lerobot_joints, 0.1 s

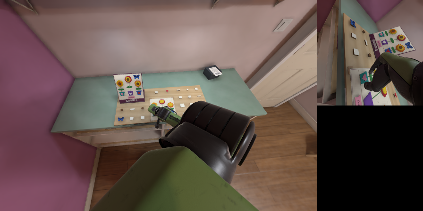R joints -21 24 112 -51 4, 386 -311 42, 8 -32 -94, 99 11 5, 16, tips 15 25 124, 16 69 125, 7 43 73, -10 41 65. Torso joints 814. Base. Head -46 57. Camera 98 -51 756, 37 -39 -84, -72 -69 0
{"j1.pos": -21.0, "j2.pos": 23.6, "j3.pos": 112.1, "j4.pos": -50.7, "j5.pos": 4.1, "grip.pos": 17, "thumb_x.pos": 14.9, "thumb_y.pos": 24.7, "thumb_z.pos": 124.3, "index_x.pos": 15.6, "index_y.pos": 68.6, "index_z.pos": 125.4, "middle_x.pos": 6.6, "middle_y.pos": 43.1, "middle_z.pos": 73.3, "ring_x.pos": -9.9, "ring_y.pos": 40.7, "ring_z.pos": 65.4, "t1.pos": 814.4, "forward.pos": 0.0, "left.pos": 0.0, "turn_left.pos": 0.0, "pan.pos": -46.3, "tilt.pos": 57.5}

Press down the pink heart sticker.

{"j1.pos": -21.4, "j2.pos": 23.3, "j3.pos": 113.1, "j4.pos": -53.5, "j5.pos": 2.9, "grip.pos": 17, "thumb_x.pos": 15.0, "thumb_y.pos": 24.4, "thumb_z.pos": 124.3, "index_x.pos": 15.5, "index_y.pos": 68.0, "index_z.pos": 125.3, "middle_x.pos": 6.6, "middle_y.pos": 43.3, "middle_z.pos": 73.5, "ring_x.pos": -9.9, "ring_y.pos": 40.7, "ring_z.pos": 64.8, "t1.pos": 814.5, "forward.pos": 0.0, "left.pos": 0.0, "turn_left.pos": 0.0, "pan.pos": -46.2, "tilt.pos": 57.5}
